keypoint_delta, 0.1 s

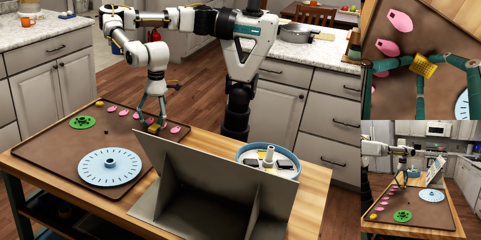R -62 680 1119, 0 100 0, -47 0 -88, 34, tips 0 -22 198, 21 11 198, -22 11 198. Base. Camera 728, 3 50 87, 100 -5 0

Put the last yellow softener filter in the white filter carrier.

R557473475492499488510499512t500505499i488495496m512495497 B500500500
